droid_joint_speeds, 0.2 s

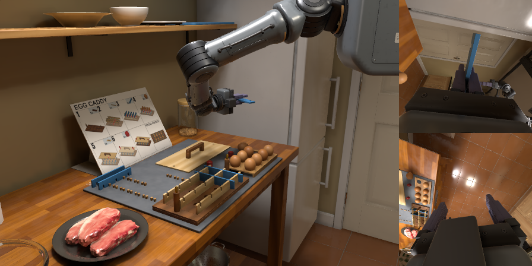R joints 153 4 -134 116 -29 43 -159, 391 -29 444, 0 0 -100, 0 -100 0, 94. L joints -42 64 11 99 -4 53 -43, 406 398 258, 64 -77 0, -1 -1 100, 10. Torso joints 774. Base. Camera -1011 487 559, 95 6 -30, 6 -100 -1

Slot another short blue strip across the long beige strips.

[0.00, 0.00, 0.00, 0.00, 0.00, 0.00, 0.00, 0.00, -0.11, 0.74, -0.55, -0.01, 0.62, 0.01, 0.24, 1.00, 0.000, 0.000, 0.000, 0.00]
